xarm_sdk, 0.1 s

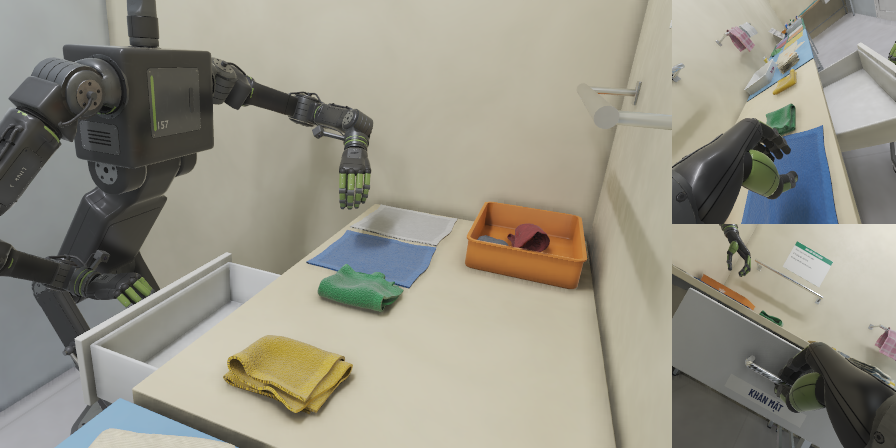R 138 -156 726, 66 22 -71, 73 3 69, 0, tips 16 43 123, 21 52 125, 6 46 123, -12 45 121, -26 54 110. L 448 191 939, 6 -17 -98, -33 93 -18, 27, tips 15 -26 124, 21 -67 126, 4 -68 125, -13 -68 122, -27 -70 109. Base. Camera 859 -877 1293, -35 87 -34, 92 39 5
right.set_servo_cartesian([138.5, -155.7, 725.9, 136.1, -8.1, 100.1])
right.set_gripper_position(0)
right.move_thumb(16.3, 43.0, 122.8)
right.move_index(21.0, 52.2, 124.8)
right.move_middle(6.0, 46.2, 123.1)
right.move_ring(-12.0, 45.5, 120.8)
right.move_little(-25.7, 53.7, 110.2)
left.set_servo_cartesian([448.4, 190.5, 939.4, -169.6, 0.0, -160.4])
left.set_gripper_position(235)
left.move_thumb(15.2, -25.8, 124.4)
left.move_index(21.0, -67.1, 125.5)
left.move_middle(3.7, -67.6, 125.4)
left.move_ring(-12.7, -68.0, 121.9)
left.move_little(-27.3, -70.0, 109.1)
base.move(0.0, 0.0, 0.0)

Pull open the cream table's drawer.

right.set_servo_cartesian([124.1, -157.0, 727.2, 137.0, -9.2, 99.5])
right.move_thumb(21.1, 77.4, 102.0)
right.move_index(19.1, 31.2, 114.1)
right.move_middle(5.3, 39.9, 118.9)
right.move_ring(-11.7, 44.1, 120.3)
right.move_little(-31.6, 48.7, 109.0)
left.set_servo_cartesian([447.9, 190.4, 939.8, -169.6, 0.0, -160.4])
left.set_gripper_position(233)
left.move_thumb(15.2, -25.9, 124.4)
left.move_index(21.0, -67.0, 125.5)
left.move_ring(-12.0, -67.7, 121.4)
left.move_little(-27.1, -70.0, 109.0)
base.move(0.0, -0.1, 0.0)
